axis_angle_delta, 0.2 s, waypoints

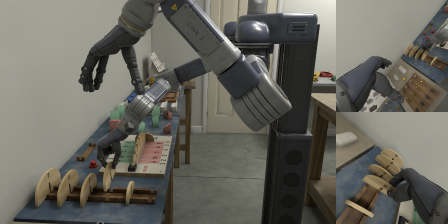R 524 165 85, 0 0 -100, 100 5 0, 4, tips 15 37 124, 23 57 126, 6 56 125, -10 40 59, -21 40 53. L 411 461 421, 0 -1 -100, -94 34 0, 96, tips 15 12 123, 21 -106 124, 4 -106 125, -13 -107 122, -28 -104 102. Base. Camera 238 1115 553, 8 -96 -27, -100 -9 -1

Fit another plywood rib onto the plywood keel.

right position: -0.2 -4.8 3.0; rotation: -0.01 0.03 1.00 10.4; gripper: 0.0; thumb: 0.2 1.2 -0.4; index: -0.1 -0.6 -0.2; middle: -0.1 -0.5 -0.2; ring: 0.0 0.0 -0.1; little: 0.0 0.0 -0.2
left position: 0.0 -0.2 0.0; rotation: 0.17 0.13 0.98 0.4
base: 0.0 0.0 0.0
